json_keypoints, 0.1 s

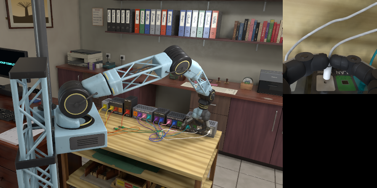R 858 230 848, -7 9 -99, -73 67 11, 0, tips 0 -14 158, 30 106 170, 0 9 161, -30 107 170. Base. Camera -9 -986 1565, 33 89 -31, 94 -34 4
{"arm": {"points": [866.7, 219.0, 967.5, 865.8, 223.1, 847.2, 851.2, 236.5, 849.4], "thumb": [0.0, -13.6, 157.9], "index": [30.3, 105.9, 170.3], "middle": [0.0, 9.4, 160.8], "ring": [-30.3, 106.6, 170.0]}, "base": [0.0, 0.0, 0.000]}

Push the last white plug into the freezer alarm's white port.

{"arm": {"points": [868.8, 221.0, 965.1, 868.1, 225.1, 844.7, 853.5, 238.6, 847.0], "thumb": [0.0, -11.5, 156.5], "index": [30.3, 105.4, 170.8], "middle": [0.0, 5.4, 158.6], "ring": [-30.3, 106.1, 170.4]}}
